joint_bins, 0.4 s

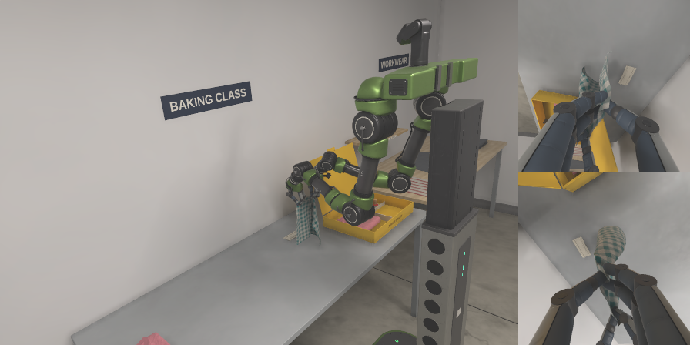R joints -32 12 102 -28 -75 -130, 563 24 295, 17 14 -98, -95 29 -13, 0, tips 0 -3 146, 12 7 148, -12 4 147. L joints -6 6 109 0 -70 -155, 576 127 292, 10 -28 -95, 98 21 4, 0, tips 0 5 145, 12 -3 147, -12 -4 147. Torso joints 817. Base. Camera -569 1332 1040, 73 -61 -32, -66 -74 -10

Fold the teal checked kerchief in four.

144 134 119 144 142 110 0 128 128 128 128 128 128 128 128 128 119 141 109 116 133 143 1 128 128 128 128 128 128 128 128 128 128 128 128 128
